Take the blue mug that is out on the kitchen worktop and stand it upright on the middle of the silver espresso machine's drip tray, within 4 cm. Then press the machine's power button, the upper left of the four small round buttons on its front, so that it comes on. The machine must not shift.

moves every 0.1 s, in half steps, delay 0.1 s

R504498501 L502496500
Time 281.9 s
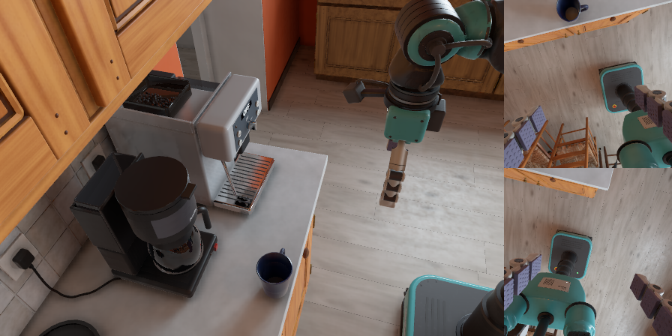C546 R588611461500600500531500595116e690570441 L548624362500600500531500595116e654572356

L498510508501494504500
L487530517503486511500
L479552528506476518500
R502496500 L473564534506470524500
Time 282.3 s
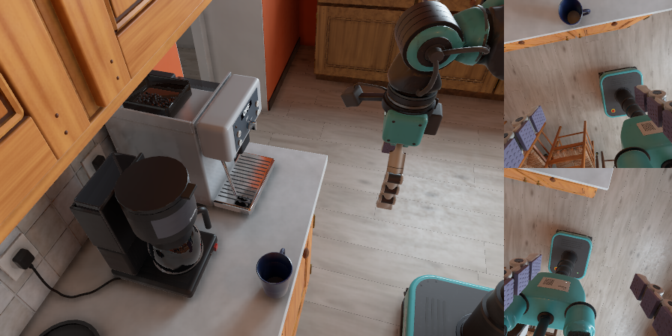C546 R588611461500600500531500595116e690570441 L546627363496600501526500597116e655571356

L470572538503466528500
L468574537503466528500
L467574539503466528500
L466574537501466529500
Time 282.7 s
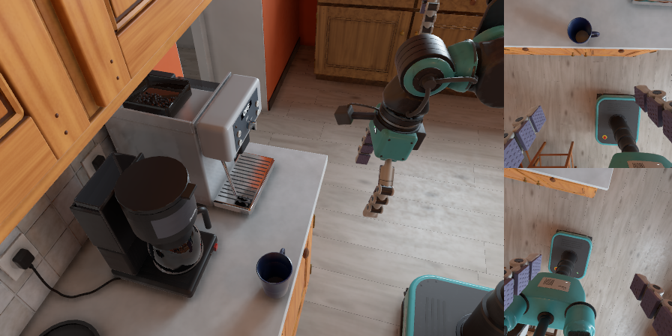C546 R588610461500600500531500595116e690570441 L540641370480598501505500600116e659571356

L468574537499466529500
L468574537497466528500
L468574537497466528500
L468574537495464528500
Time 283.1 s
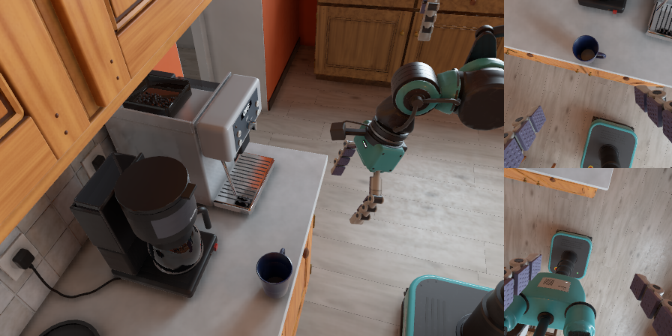C546 R588610461500600500531500595116e690570441 L533655376464593493483501599116e658571358

L466574535493464527500
L466574535491466527500
L467576533489466526500
L467580531489466526500
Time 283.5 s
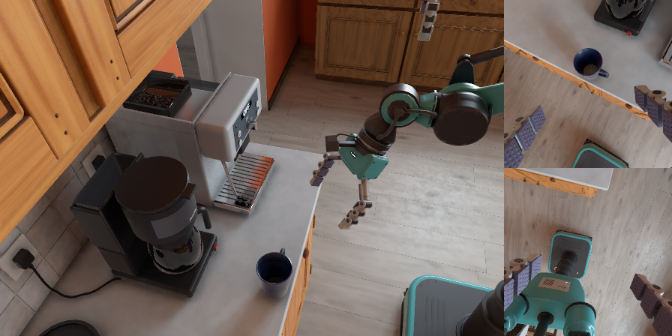C546 R588610461500600500531500595116e690570441 L526669383452585480462501592116e650573362

L466582527488466524500
L463586524486466523500
L463590517486464523500
L460598511484464523500
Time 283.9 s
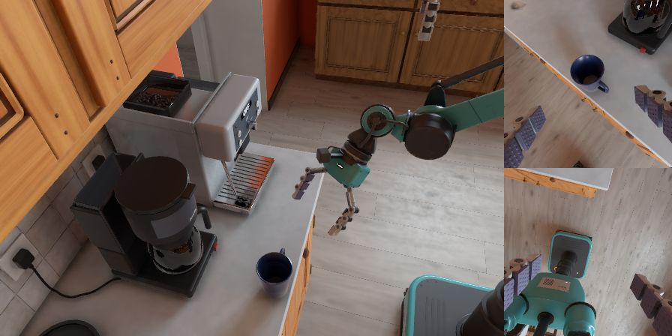C546 R588610461500600500531500595116e690570441 L520685387446575462443500582116e634580373

L465592501485470517500
L471578491489478512500
L483550487492486506500
L494524490
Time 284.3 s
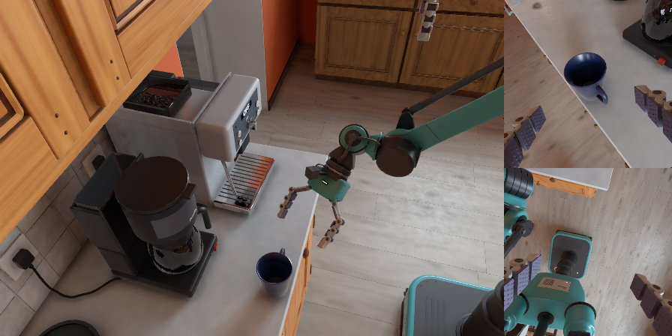C546 R587611461500600500531500595116e690570441 L513701387446565446429500571116e617595384

hold
hold
hold
L500496500
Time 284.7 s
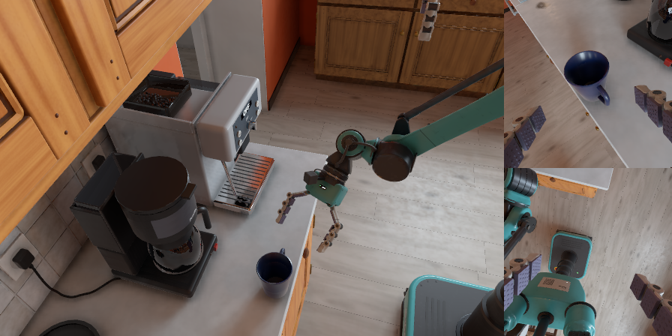C546 R588610461500600500531500595116e690570441 L513703387447564444428501569116e615598386

hold
hold
L502492499
hold
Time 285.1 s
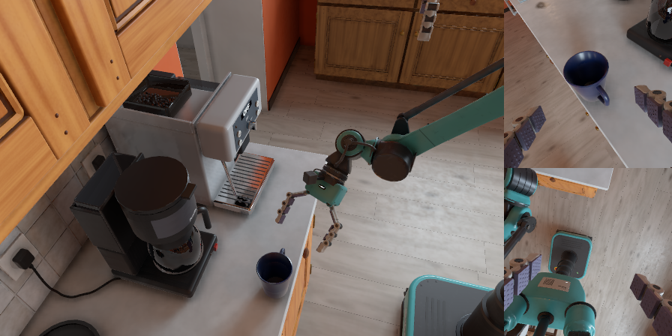C546 R588611461500600500531500595116e690570441 L512703387447564445428501569116e615598386

hold
hold
hold
L485514486
L468534471
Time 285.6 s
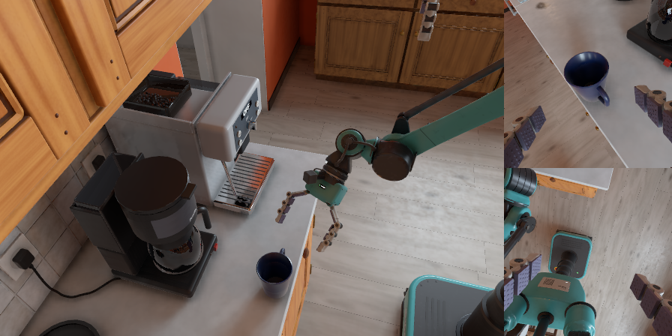C546 R588611461500600500531500595116e690570441 L512703387447564445428501569116e615598385

L452554455
L444564444
L442566442
L446562443
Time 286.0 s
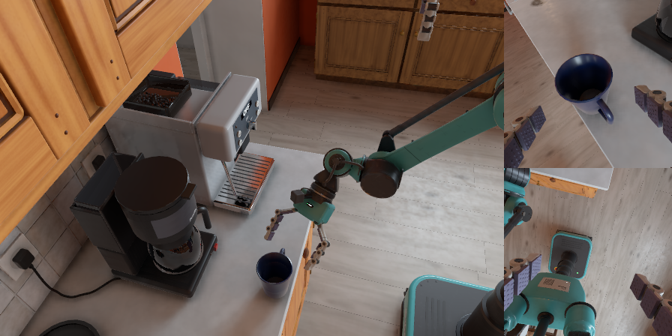C546 R588611461500600500531500595116e690570441 L503713379447564444428501569116e608605384

L457552452
L468540463
L481522479
hold
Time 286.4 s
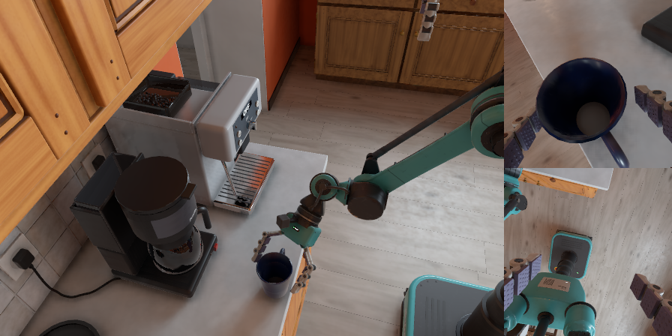C546 R588610461500600500531500595116e690570441 L496723370447564445428501569116e600615381

hold
L504494501502500500460
L502496500500500500460
L502496500500500500460
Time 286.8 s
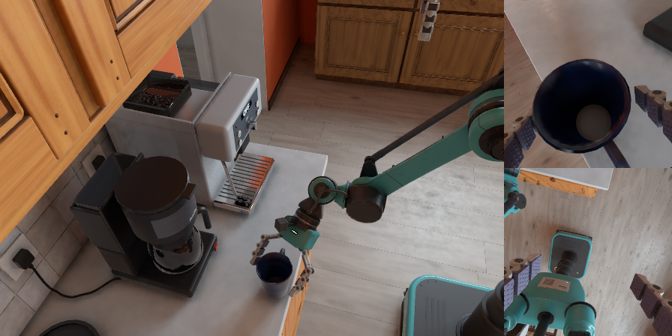C546 R588610461500600500531500595116e690570441 L495723370447565445428500569116e599616380

L502496500500500502460
L502496500500500502468
hold
hold
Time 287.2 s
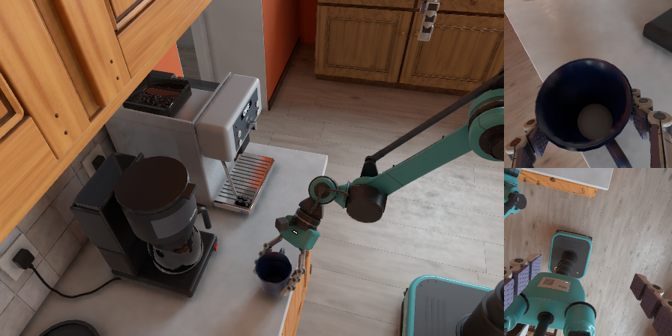C546 R588610461500600500531500595116e690570441 L495723370447564445428500569079e599616381

hold
L502472500
L502446509500504500500
L502424532500514500500
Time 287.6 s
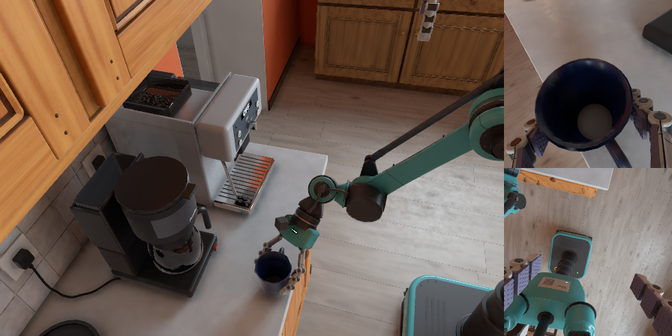C546 R587611461500600500531500595116e690570441 L495721370447564445428500569078e599615381

L502420558500526500500
L502440583500534500500
L501466595500540500500
L499486601500542502500
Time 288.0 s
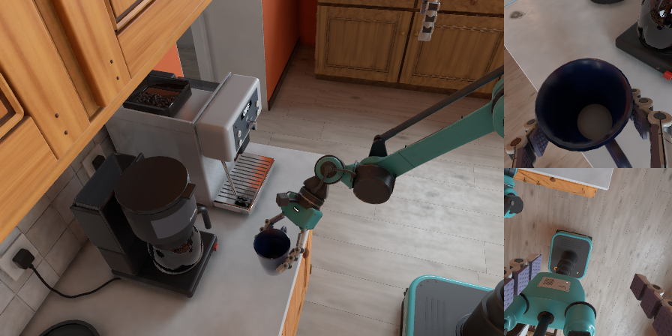C546 R588610461500600500531500595116e690570441 L495710381439565454440501580078e606606381

L497494602501542502500
L500496607502542500500
L501496610502542500500
L502498612500544500500
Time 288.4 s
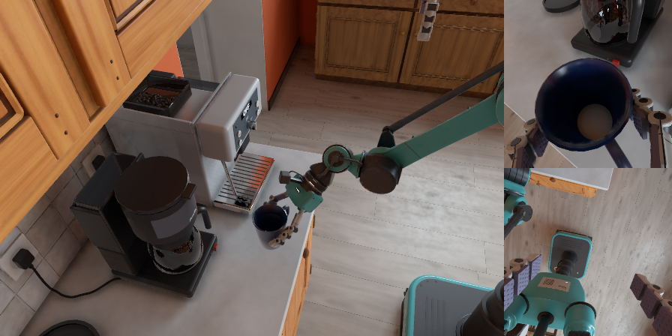C546 R588611461500600500531500595116e690570441 L494709400429564471462500593078e609604384

L500500614500544500500
L501502618500544500500
L501502620502542500500
L502502622502542500500
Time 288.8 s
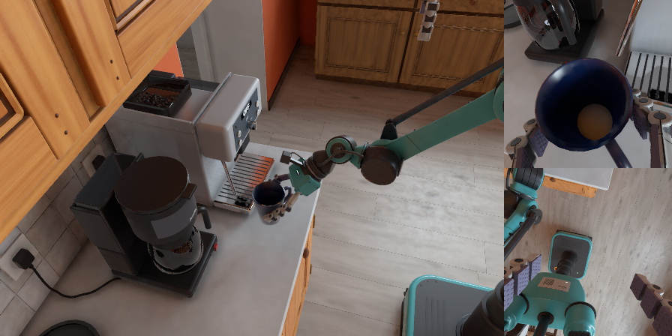C546 R588611461500600500531500595116e690570441 L493710420424564490488501599078e610605388

L502502622502544500500
L501504624500544500500
L501504620502542500500
L501502601502534500500
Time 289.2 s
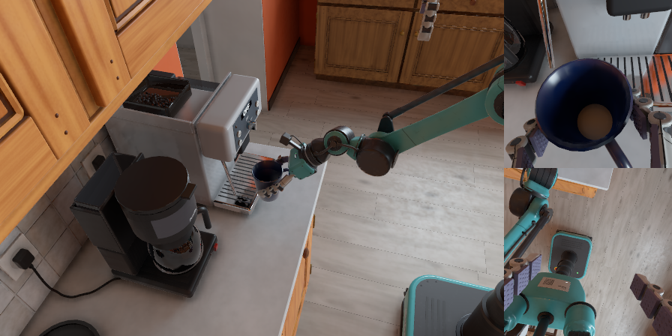C546 R588611461500600500531500595116e690570441 L493711443424564511514501599078e610608393

L503500579502528500500
L503498546
hold
hold
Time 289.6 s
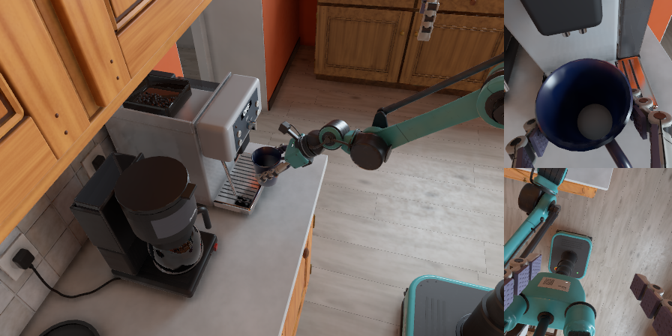C546 R588611461500600500531500595116e690570441 L493712456426564522529500596078e609612396

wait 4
L503496497
hold
hold
L502496499
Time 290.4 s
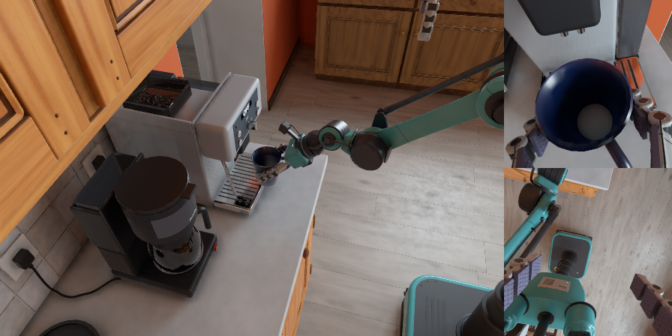C546 R588611461500600500531500595116e690570441 L493712456426564523529500596078e609612396

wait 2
L484496504
L465496510
L447498515
L440498518
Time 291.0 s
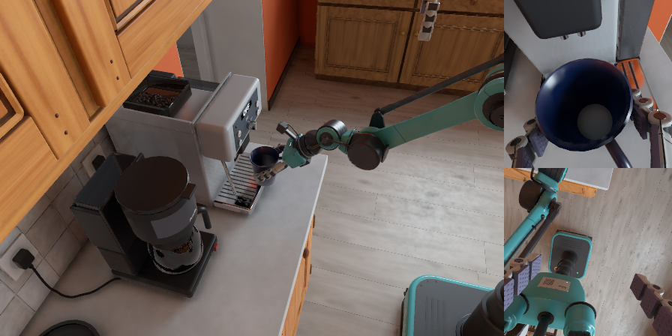C546 R588610461500600500531500595116e690570441 L490712457427564522529500596078e608614397

L439500520500502500500
L446502517
L462508511
L482512506
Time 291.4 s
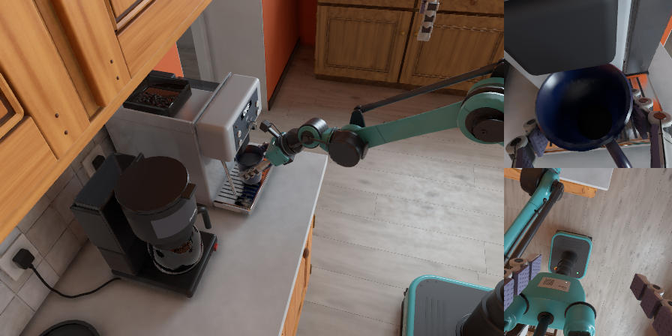C546 R588611461500600500531500595116e690570441 L479714460427565523530500595078e603623398

L496510501
hold
hold
hold
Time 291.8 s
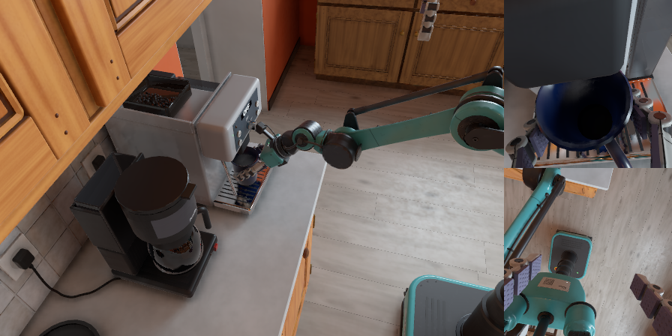C546 R588610461500600500531500595116e690570441 L476716461427564523530500595078e602627398

hold
L500496498
hold
hold
L502496499
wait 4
L502496499500500500523
hold
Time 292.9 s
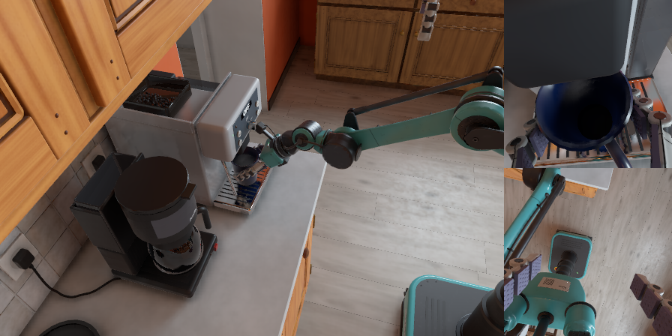C546 R588611461500600500531500595116e690570441 L476716461427564523530500595078e602627398

hold
hold
hold
hold
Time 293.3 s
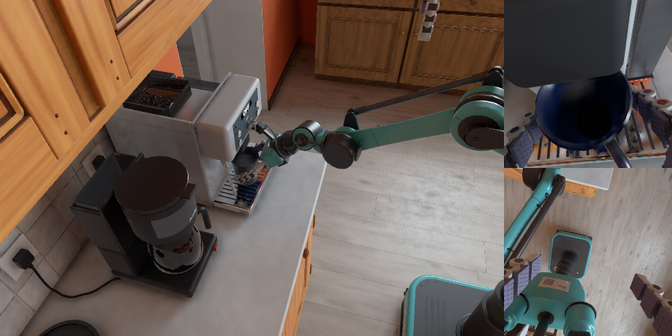C546 R588611461500600500531500595116e690570441 L476716461427564523530501595102e602627398

hold
hold
L523482491
L545468485
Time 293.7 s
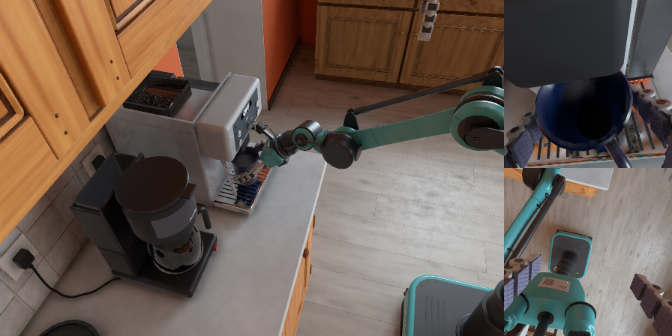C546 R588611461500600500531500595116e690570441 L476716461427564523530500595103e602627398

L568452478
L577444474
L576434470501500502500
L569428466502502507460
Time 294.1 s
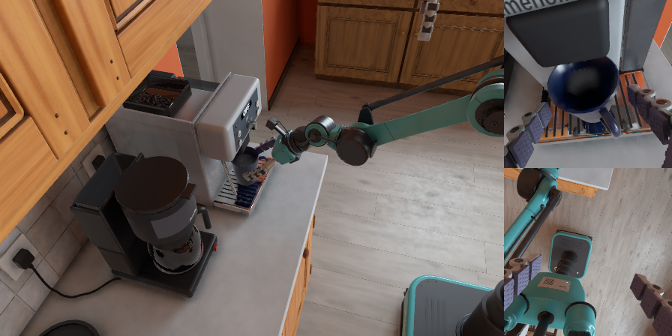C546 R588610461500600500531500595116e690570441 L486709458427564523530500595103e607614396

L552416459505504514460
L534408455507506520460
L510400451510506525460
L492398450512508532460
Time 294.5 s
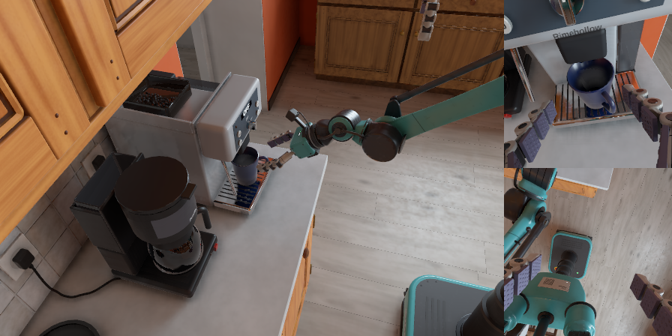C546 R588611461500600500531500595116e690570441 L496695452423558526532500595081e616600390

L477398451513510536460
L469400451515512537460
L470410455514510534476
L474424463512508528500
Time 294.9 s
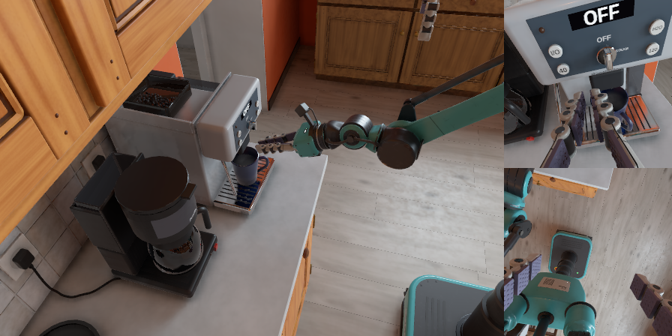C546 R588611461500600500531500595116e690570441 L493678443415539535538500593007e620592383

L484452475508504518500
hold
L499492498
hold
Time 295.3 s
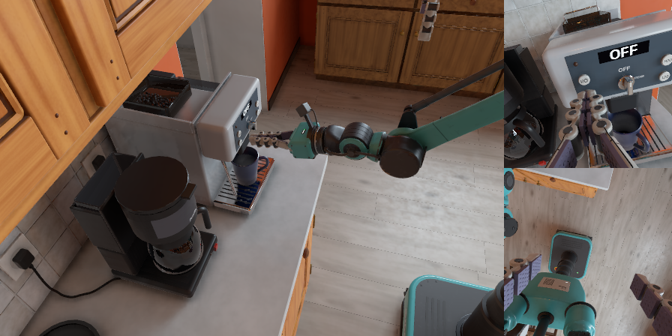C546 R588610461500600500531500595116e690570441 L490668438412527540541500591000e620591379

hold
hold
L502496499
L496496501
L486496507
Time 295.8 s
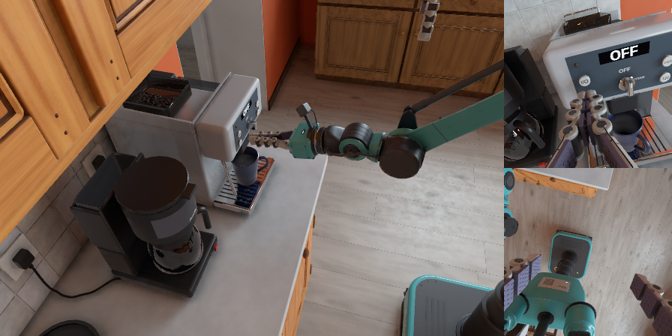C546 R588610461500600500531500595116e690570441 L490668438412526540541500591000e620591379

L477496511
R502498499 L472496512
L477496511
L482496508
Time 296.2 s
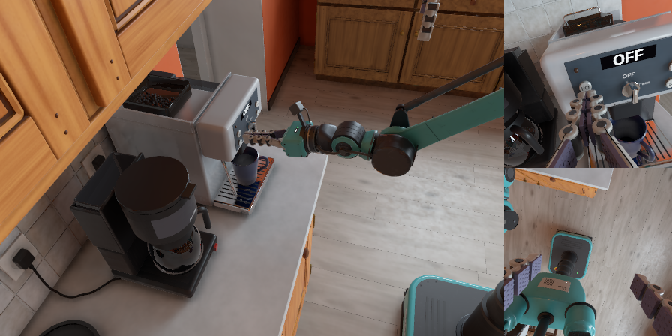C546 R588611461500600500531500595116e690570441 L485668440412526539541500591000e618593380

L486494507
L488494505
L491496504
hold
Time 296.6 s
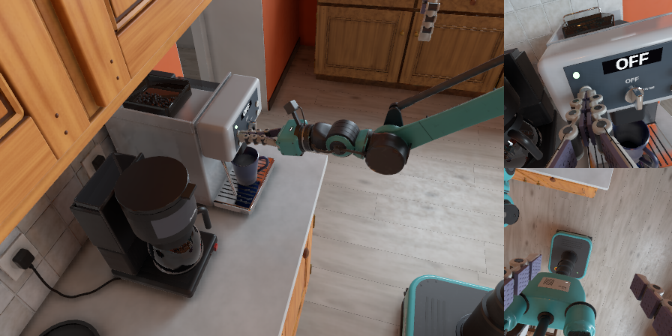C546 R588611461500600500531500595116e690570441 L483668441412526539541500591000e616594380

hold
L493496502
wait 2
L512496493
L532496479500500500540
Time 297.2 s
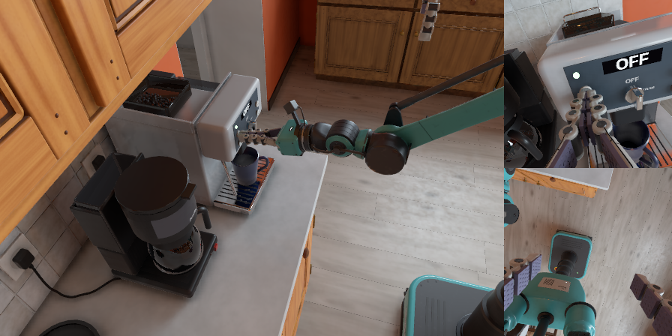C546 R588611461500600500531500595116e690570441 L483668441412526540541500591000e616595380

L553496456500500500540
L562496433502500500540
L562494419500500500540
L557496415500500500540
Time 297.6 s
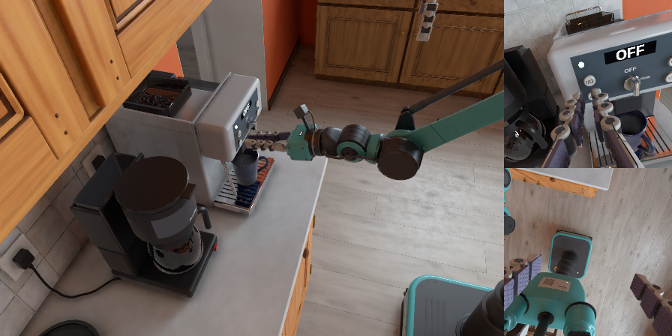C546 R588611461500600500531500595116e690570441 L490668435412526540541500591023e620590377

L548498425500500500540
L538498440500500500540
L524496463500500500540
L513496483500500500532
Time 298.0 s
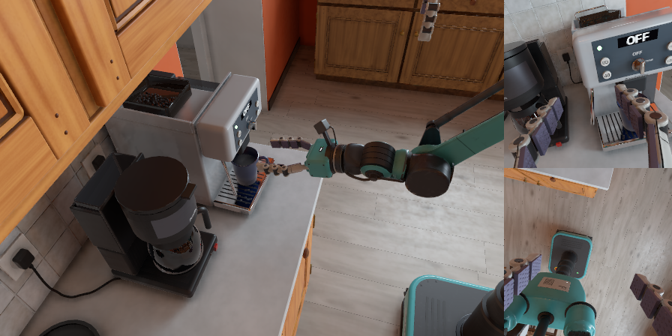C546 R588611461500600500531500595116e690570441 L499668421412526540541500591084e625585371

hold
hold
hold
hold
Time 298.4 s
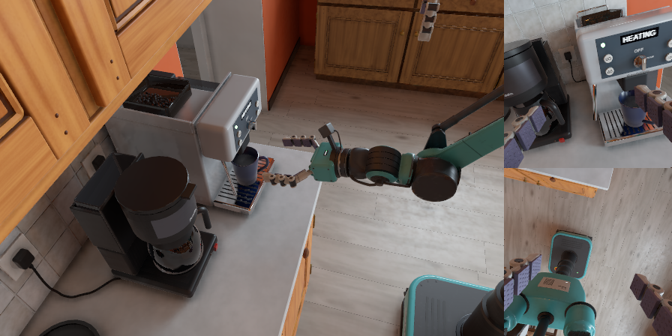C546 R588611461500600500531500595116e690570441 L500668419412526540541500591116e626584370

hold
hold
hold
hold
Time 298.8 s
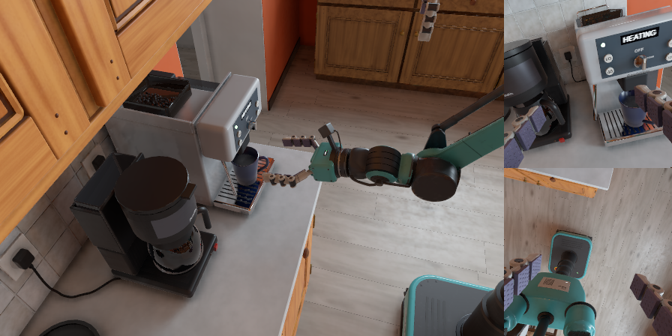C546 R588611461500600500531500595116e690570441 L500668419412526540541500591116e626584370

hold
hold
hold
hold
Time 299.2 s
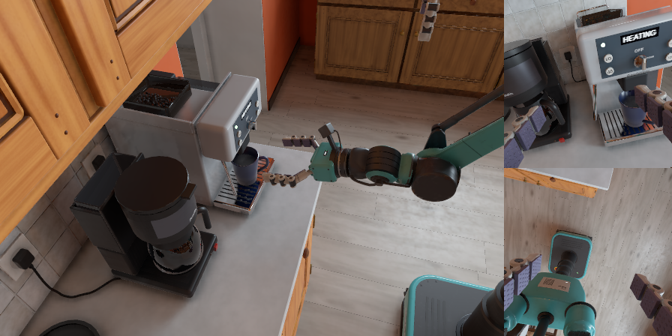C546 R588611461500600500531500595116e690570441 L500668419412526540541500591116e626584370

done
